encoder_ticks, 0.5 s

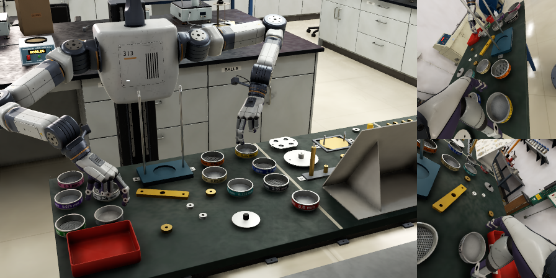R joints 67 50 -68 89 88 -58 -29, 612 -216 76, 8 -5 -100, 50 86 0, 95, tips 15 -8 124, 23 102 125, 6 102 125, -10 40 66, -22 39 60. L joints 58 100 -77 135 88 -37 -20, 363 318 76, 7 5 -100, -64 77 0, 96, tips 15 9 124, 23 -102 125, 6 -102 125, -10 -40 66, -21 -39 60. Torso joints 599. Base. Camera 1772 -300 800, -85 29 -43, 32 95 -1
2810,2621,1276,3063,3047,1386,1715,95,15,-8,124,23,102,125,6,102,125,-10,40,66,-22,39,60,2712,3190,1175,3582,3053,1632,1826,96,15,9,124,23,-102,125,6,-102,125,-10,-40,66,-21,-39,60,599,0,0,2048

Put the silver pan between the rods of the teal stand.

2772,2615,1249,3041,3039,1445,1688,76,15,4,124,23,91,125,6,90,125,-10,40,66,-21,39,60,2712,3191,1175,3583,3054,1632,1825,95,15,8,124,23,-102,125,6,-102,125,-11,-40,66,-21,-39,60,599,0,0,2048
